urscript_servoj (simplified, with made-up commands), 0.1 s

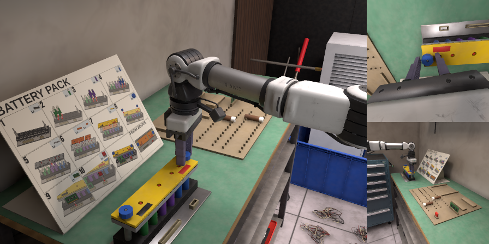R joints -76 95 88 97 85 91 159, 709 247 98, 1 0 -100, -1 100 0, 36. Torso joints 614. Base. Camera 445 924 557, 33 -83 -45, -93 -37 0
servoj([-1.3337, 1.6597, 1.5320, 1.6909, 1.4829, 1.5911, 2.7711])
rq_move(171)
set_torso([0.614])
set_base([0.000, 0.000, 0.0000])

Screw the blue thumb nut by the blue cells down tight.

servoj([-1.3364, 1.6571, 1.5282, 1.6913, 1.4819, 1.5904, 2.4209])
